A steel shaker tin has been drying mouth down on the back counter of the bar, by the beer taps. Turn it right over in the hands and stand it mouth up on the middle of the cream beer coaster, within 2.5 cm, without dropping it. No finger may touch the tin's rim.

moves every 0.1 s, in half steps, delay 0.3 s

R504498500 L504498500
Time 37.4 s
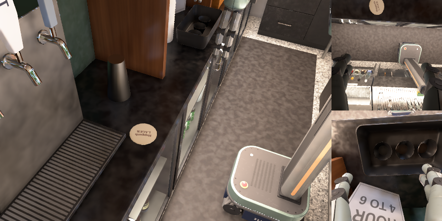C545 R553653599500600500462500408126t500425646i512574647m488574647e622621570 L544598406500600500538500592126t500575645i512426647m488426647e614549367

hold
L502500504502498501500
L497506508505498503500
L490512512511496505500
L485516516516494505500
L479518522519490507500
L473524528523488508500
L468526532525486509500
L465528537530484509500
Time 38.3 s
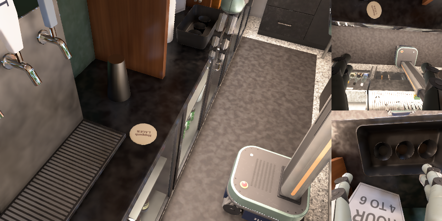C545 R553653599500600500462500408126t500425646i512574647m488574647e622621570 L542600409497600507536495593126t500575645i512426647m488426647e612552366

L461528542535480508500
L456528546540478509500
L454528549542476508500
L451528550545474508500
L449526553549470505500
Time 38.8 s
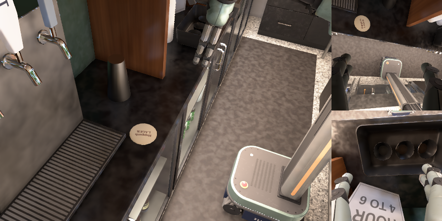C545 R553653599500600500462500408126t500425646i512574647m488574647e622621570 L532607418488595530524473593126t500575645i512426647m488426647e609563363

L448524552553468503500
L445522553555466500500
L445520548556464498500
L445518548559462497500
L445520541561460494500
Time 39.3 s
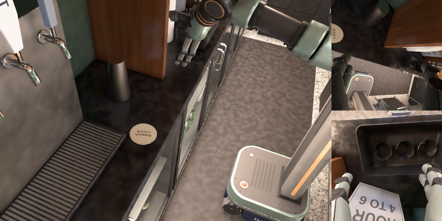C545 R553653599500600500462500408126t500425646i512574647m488574647e622621570 L517614432473575561505438578126t500575645i512426647m488426647e605583362

L447520538563460491500
L449520531562462488500
L452524526561462487500
L453528522562462485500
L458534518563460483500
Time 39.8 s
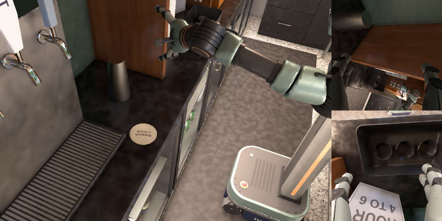C545 R553653599500600500462500408126t500425646i512574647m488574647e623621570 L501619443452539579481408534126t500575645i512426647m488426647e603607367

L463536514562462481500
L469542511561464480500
L475546510558464480500
L480552509556466479500
L486554507553468480500
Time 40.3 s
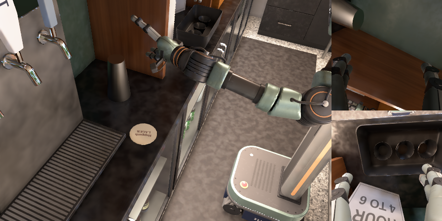C545 R553653599500600500462500408126t500425646i512574647m488574647e623621570 L488627448429505570466410472126t500575645i512426647m488426647e605631380

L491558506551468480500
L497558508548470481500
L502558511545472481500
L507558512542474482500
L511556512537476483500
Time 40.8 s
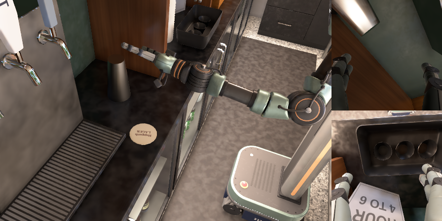C545 R553653599500600500462500408126t500425646i512574647m488574647e623621570 L482640449411491545468443425126t500575645i512426647m488426647e610648398

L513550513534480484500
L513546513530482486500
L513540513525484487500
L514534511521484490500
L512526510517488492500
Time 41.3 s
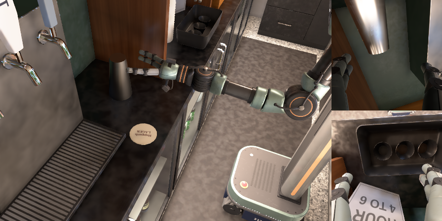C545 R553653599500600500462500408126t500425646i512574647m488574647e623621570 L483655452402493521481478404126t500575645i512426647m488426647e616657413

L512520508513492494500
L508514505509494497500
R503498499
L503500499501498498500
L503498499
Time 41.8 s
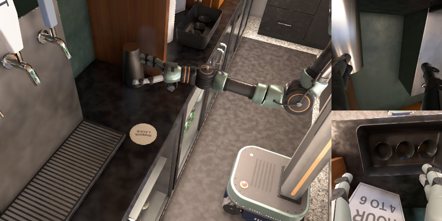C545 R553653599500600500462500408126t500425646i512574647m488574647e622621570 L485664454400499509491497400126t500575645i512426647m488426647e619660422

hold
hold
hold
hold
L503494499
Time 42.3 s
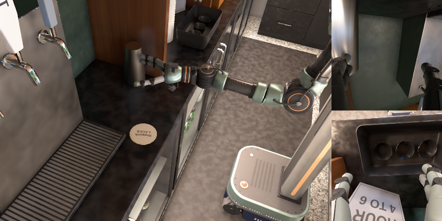C545 R553653599500600500462500408126t500425646i512574647m488574647e622621570 L486665455400500507493499400126t500575645i512426647m488426647e619660423

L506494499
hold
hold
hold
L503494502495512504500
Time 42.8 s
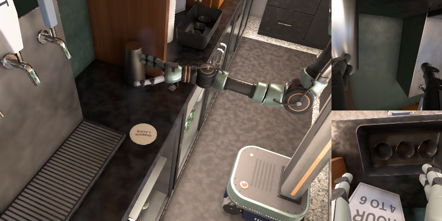C545 R553653600500600500462500408126t500425646i512574647m488574647e622621570 L486664455400500507493500400126t500575645i512426647m488426647e619660423

L504492505490526505500t500496500i500504500m500504500
L503490507485534505500t500488500i500512500m500512500
L503488507485532505500t500488500i500512500m500512500
L503492507490526505500t500490500i500511500m500511500
L503494507493518503500t500493500i500511500m500511500
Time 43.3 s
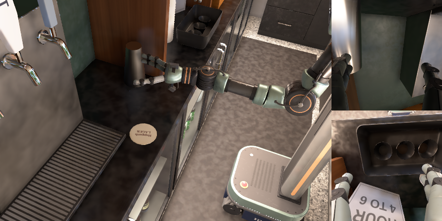C545 R553653600500600500462500408126t500425646i512574647m488574647e622621570 L486664456401499515485496401126t500574646i512427647m488427647e619659419

L503498507496512500500t500494500i500511500m500511500
L501498506496510500500t500494500i500510500m500510500
L502496504496512502500t500494500i500504500m500504500
L501492503496512502500t500493500i500503500m500503500
L501494506496514502500t500500501i500503500m500503500
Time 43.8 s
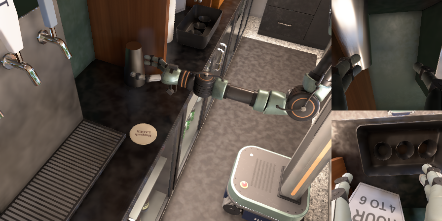C545 R553653599500600500462500408126t500425646i512574647m488574647e622621570 L486663458406499535465487407097t500559646i512445647m488445647e617657412

L500494512494522501500t500504500i500500499m500500499
L499496516493532500500t500498500i500501500m500501500
L496498517496536500500t500492499i500505500m500505500
L498500518498534496500t500497499i500501500m500501500
L498502518500532496500t500496499i500503500m500503500
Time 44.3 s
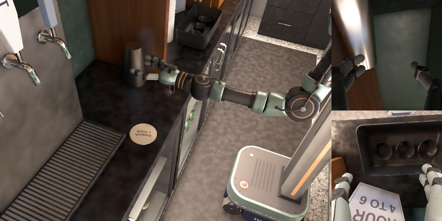C545 R553653599500600500462500408126t500425646i512574647m488574647e622621570 L486662460412500547454483413086t500555647i512451647m488451647e614655409

L499504521504530493500t500500499i500498500m500498500
L499506521507528493500t500499500
L499506521508526491500
L498508518511522490500
L498508518512520489500
